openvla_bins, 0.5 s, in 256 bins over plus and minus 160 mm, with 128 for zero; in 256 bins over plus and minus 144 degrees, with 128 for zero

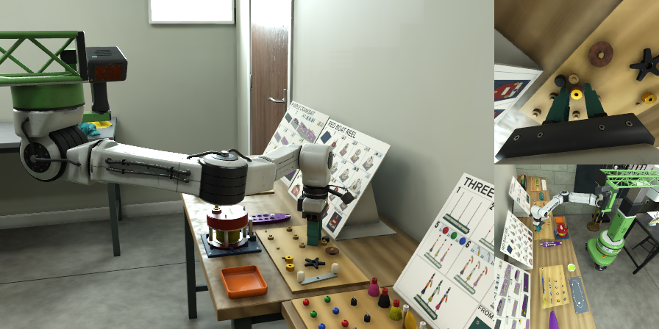R 182 200 1273, 1 96 27, -35 26 -90, 30. Base. Camera 564, -1 -96 -27

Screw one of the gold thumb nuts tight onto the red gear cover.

128 124 127 128 128 128 1 128 128 128
